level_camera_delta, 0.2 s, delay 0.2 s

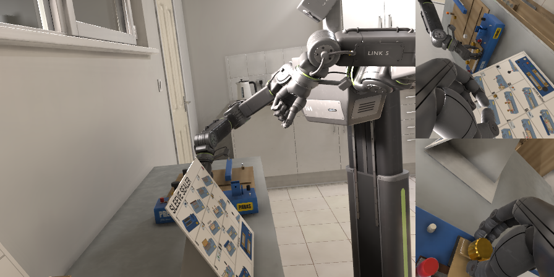R -54 451 1341, 0 100 2, -24 2 -97, 25, tips 12 20 104, 20 57 105, 6 58 105, -8 34 49, -18 33 44. L 162 167 919, -53 82 -22, 9 -21 -97, 0, tips 15 -31 91, 16 -48 92, 6 -37 62, -8 -34 56, -18 -33 50. Base. Camera 535, -2 18 98, 99 13 0

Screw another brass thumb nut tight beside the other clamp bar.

R499498499499421499480t501504500i499497500m499494500r500500506l501499506 L500500500500500500500t500500500i500500500m500500500r500500500l500500500 B500500500
